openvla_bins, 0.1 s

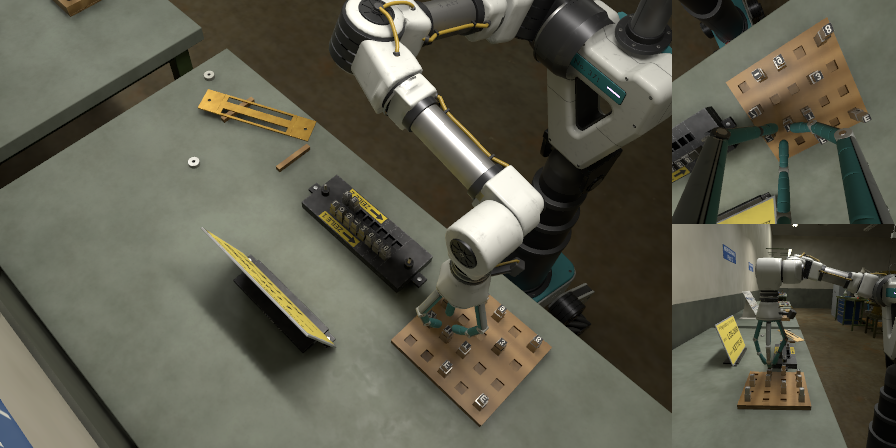R 195 168 1086, 0 51 86, -28 83 -49, 21, tips 0 -17 200, 15 8 199, -15 8 200. Base. Camera 1090, 0 -52 -85

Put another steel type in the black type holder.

128 130 132 128 128 128 30 128 128 128 128 128 128 128 128 128 128 128 128
